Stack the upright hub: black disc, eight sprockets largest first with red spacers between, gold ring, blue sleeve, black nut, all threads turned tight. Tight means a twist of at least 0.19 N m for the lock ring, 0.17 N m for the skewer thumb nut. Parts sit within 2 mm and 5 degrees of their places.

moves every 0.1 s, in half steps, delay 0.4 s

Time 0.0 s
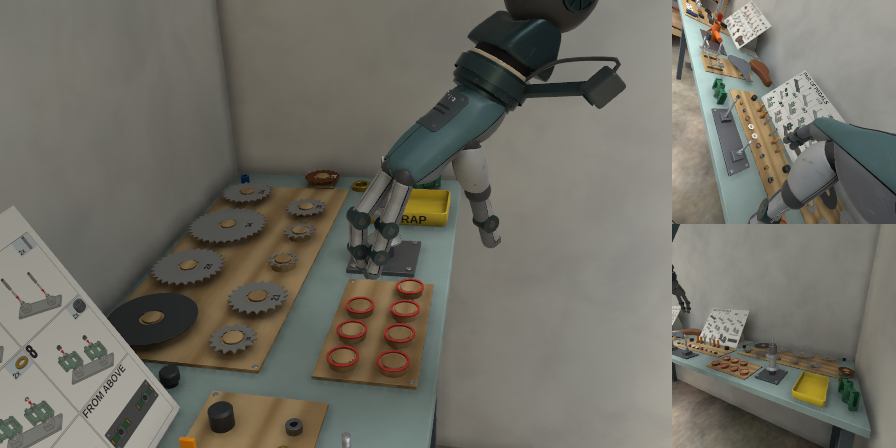C526 R517570381500600500405500468096t515488623i524605624m506606625e503439380

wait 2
Ri501500500
Ri502500500m501500500
Rm502500500
Rm502500500
hold
Ri501500500
hold
Rt500501500i501499500m500499500
R496496487501496497500t500511501i500485501m500488500
R490490468503488491500t500512501i500485501
R499480444507478483500t500515501i500487500m500488500
R519468425511470476500t500513500i500489500m500488500
R534462414516464470500t500513500i500488500m500488500
R539460408520462469500t500512500i500488500m500488500
R545458409522462468500t500512500i500488500m500488500
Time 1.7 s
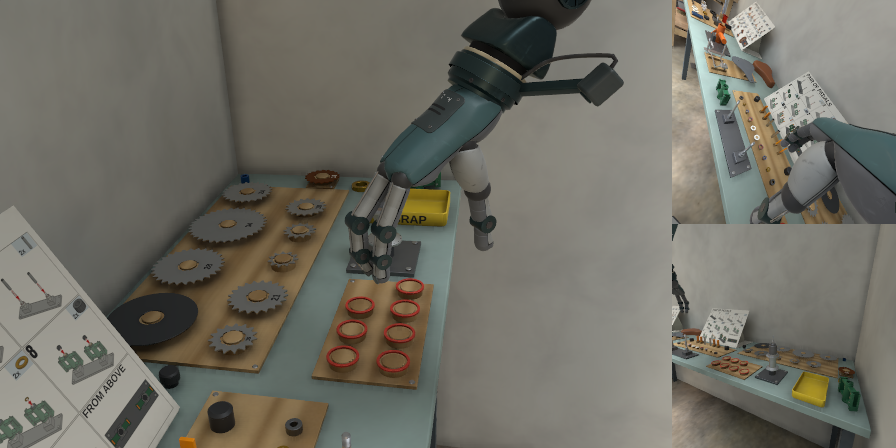C526 R516569378503600501407503464084t515497624i524593626m506597625e505435378

R555458414524464470500t500510500i500488500m500488500
R564458424525466471500t500509500i500488500m500488500
R569460432526466475500t500509500i500489500m500488500
R563468447523472480500t500510500i500494500m500489500
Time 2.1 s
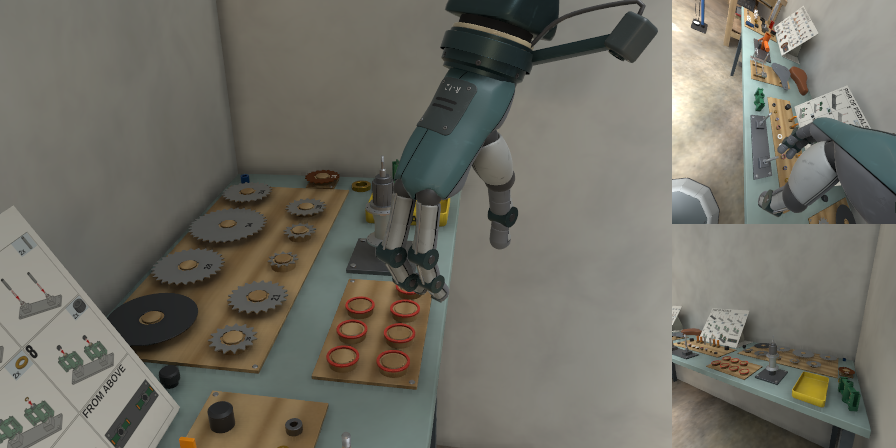C526 R521562362521597515421526445055t515512624i524580625m506583625e522416366

R551478463519478486500t500509500i500496500m500494500
R531488480512486492500t500504500m500496500
R512494492t500500499
Rt500504499i499497499m500497499
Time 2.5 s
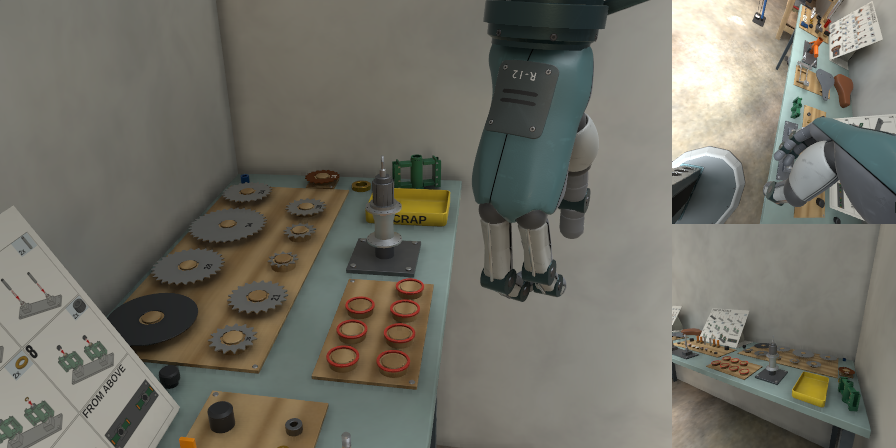C526 R536552345533585542447553433026t515524625i524564626m506567626e542405357

Rt500502500i500500499m501500500
Ri500501500
Rm500501500 B500500498
Ri500501501 B500500494
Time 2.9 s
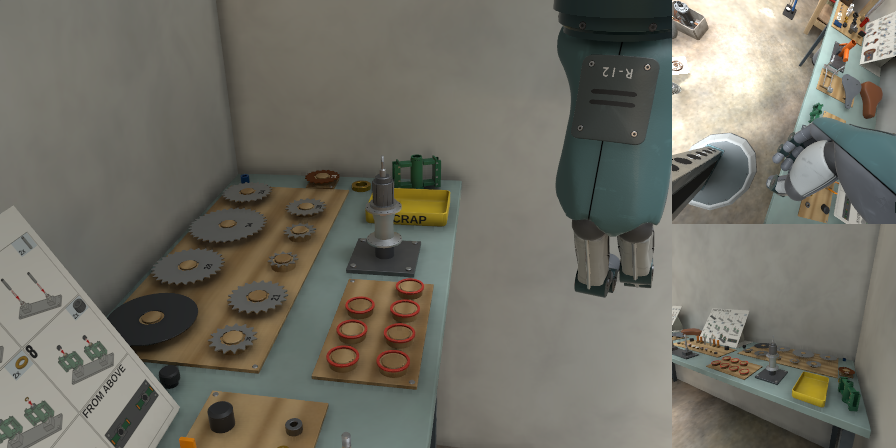C526 R541549342533580550456560433016t515530624i524562626m506562626e546405356

B500500487
Ri500499500 B500500480
B500500474
B500500468
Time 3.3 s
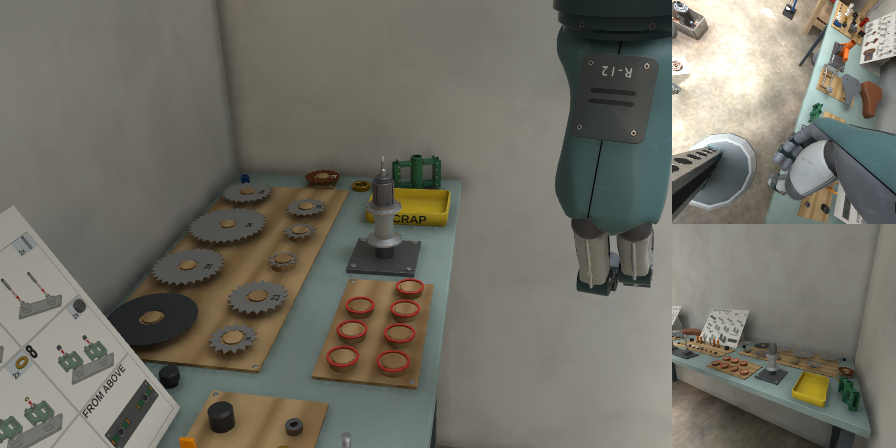C526 R541549342533580550456560434014t515532624i524562625m507562625e546405356

B500500462
B500500456
B500500450
B500500445
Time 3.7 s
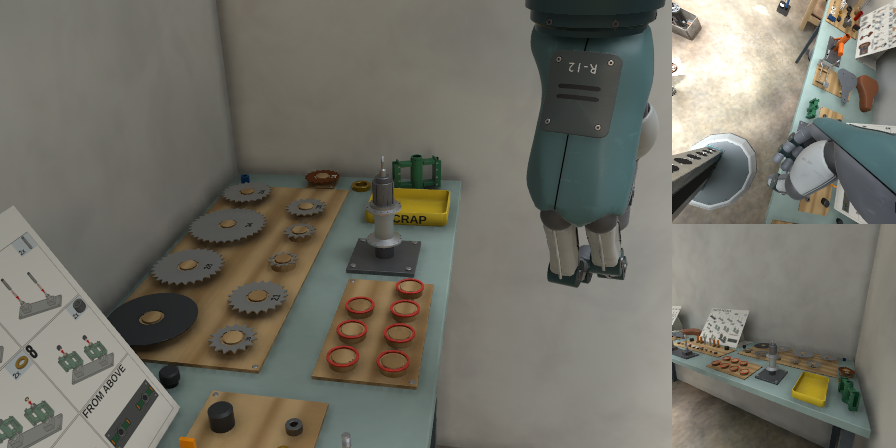C526 R538549345536580548452560436014t515532624i524562626m506562625e543405358

B500500441
R501500502500502500500 B500500436
B500500432
B500500428
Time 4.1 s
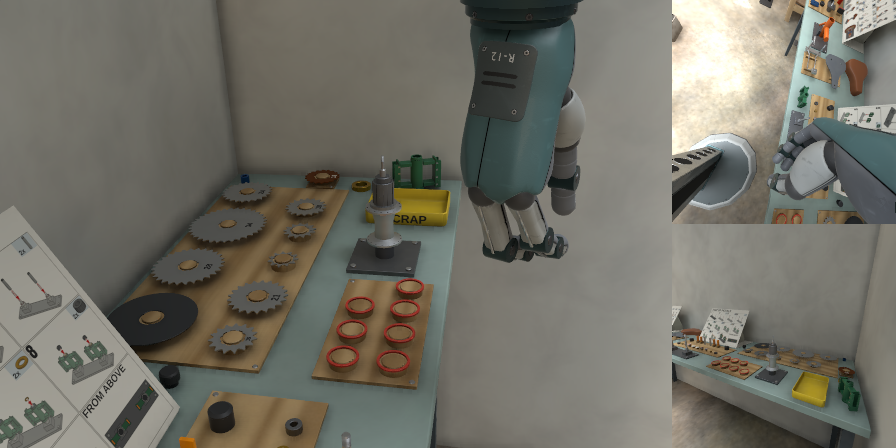C526 R530549354543580542443560444014t515532624i524561626m506562625e537405367

B500500424
B500500421
B500500419
B500500416
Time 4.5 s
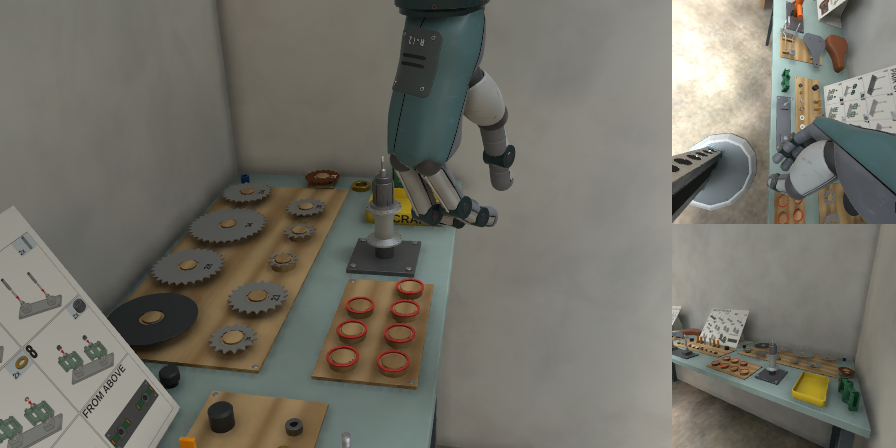C526 R522549367550580533433560456014t515532624i524561626m506562625e531405380

B500500415
R501500502 B500500413
B500500413
B500500413
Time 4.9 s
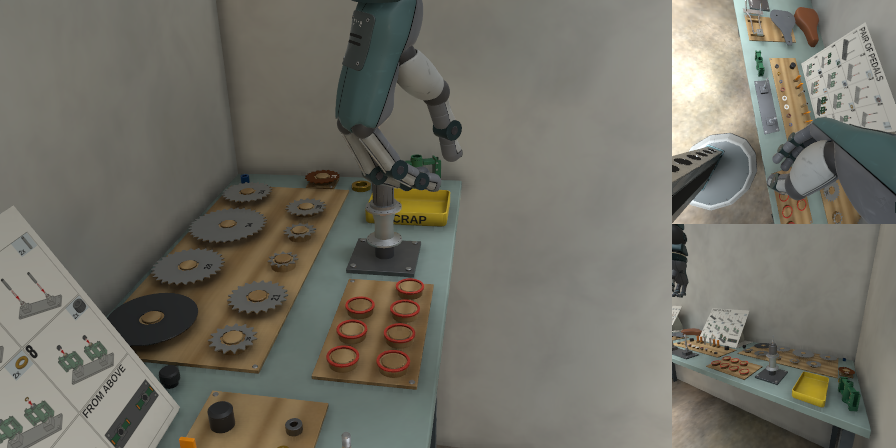C526 R516549383556580522426560471014t515532624i524561626m506562625e528405391

B500500414
B500500414
B500500415
B500500416
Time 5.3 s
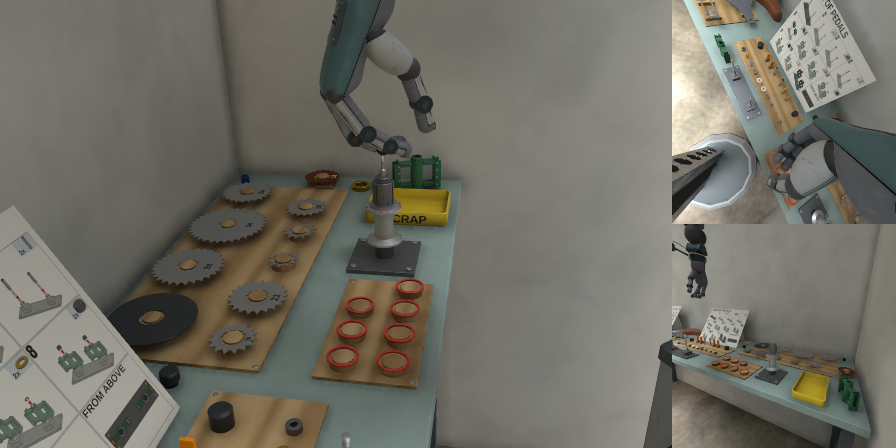C526 R514549404560580507421560491014t515532624i524561626m506562625e527405409

B500500419
B500500422
B500500426
B500500429
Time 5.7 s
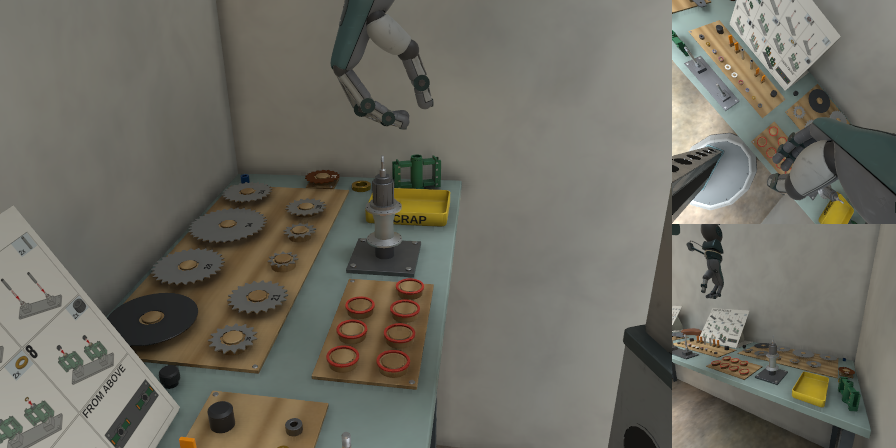C526 R517549424560580492421560511014t515532624i524561626m506562625e531405426

B500500433
B500500437
B500500442
B500500447
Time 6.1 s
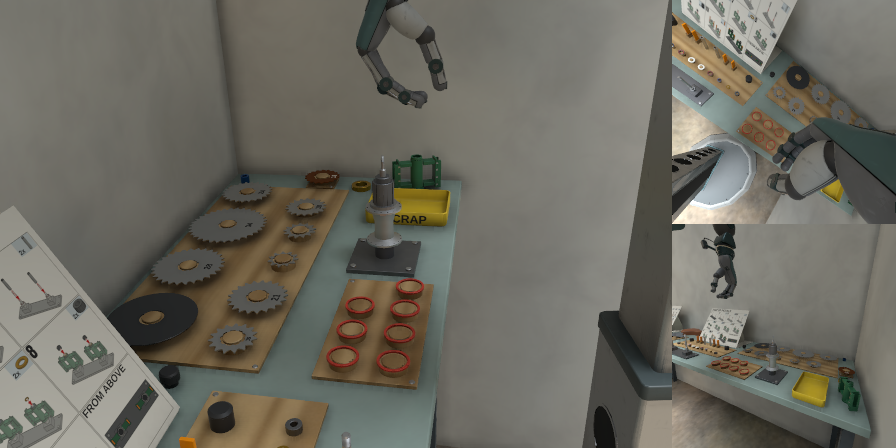C526 R524549441556580478426560529014t515532624i524561626m506562625e538405440

B500500453
B500500459
R497500499 B500500464
B500500470
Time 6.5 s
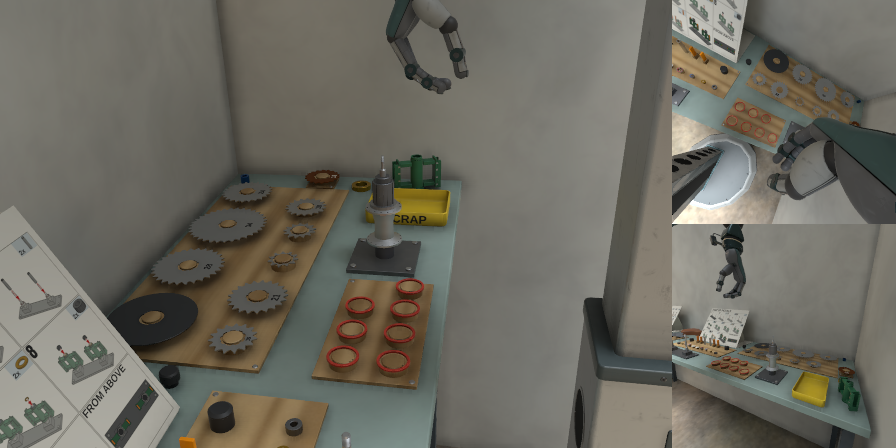C526 R532549454551580468432560543014t515532624i524561626m506562625e546405450

B500500476
B500500483
R499498498500498500500 B500500490
B501500496
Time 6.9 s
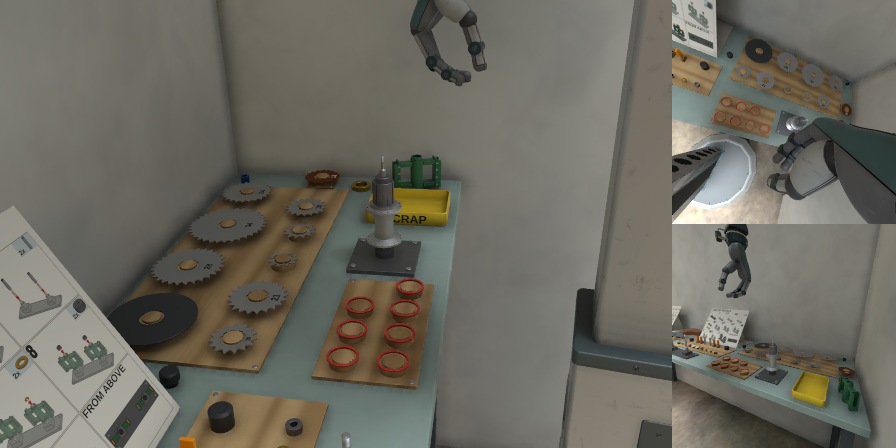C526 R539549461546580462438560551014t515532624i524561626m506562625e552405456

B506500499
B517500500
B530500501
R504502507 B541500501
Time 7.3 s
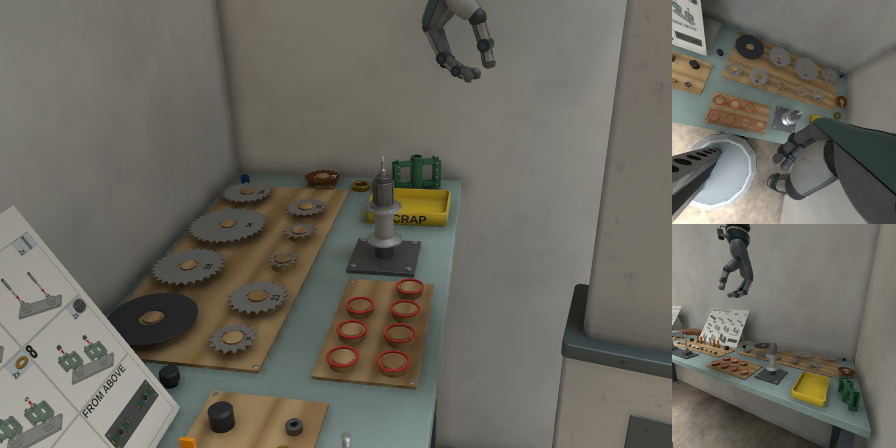C526 R542549464544580459441560554014t515532624i524561626m506562625e555405458

B551500501
B558500501
B563500501
B566500501
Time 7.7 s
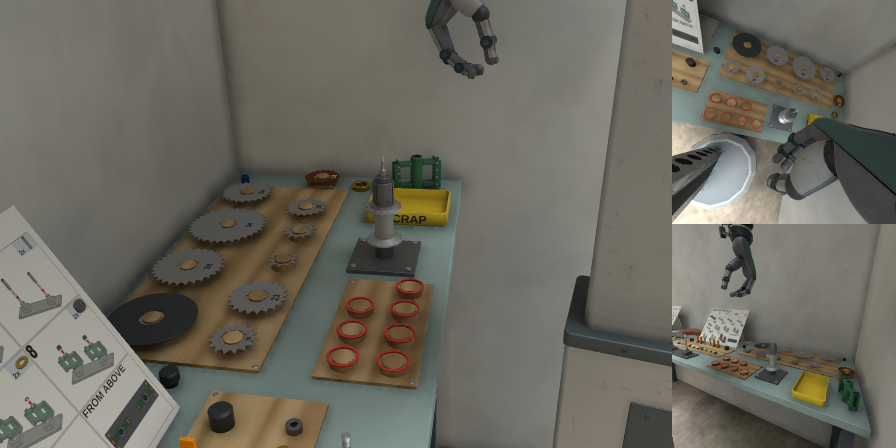C526 R545549469545580460441560554014t515532624i524561626m506562625e558405464

B567500501
B564500501
B559500501
B551500501
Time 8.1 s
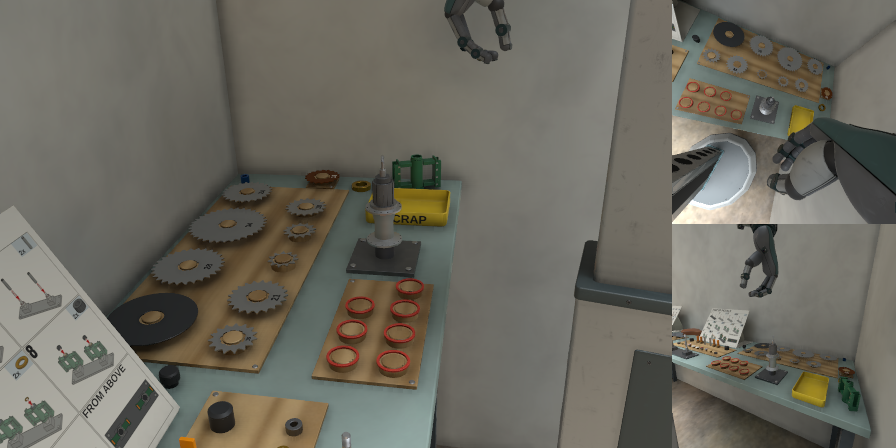C526 R556549495545580460441560554014t515532624i524561626m506562625e570405492

B542500501
B531500500
B520500500
hold
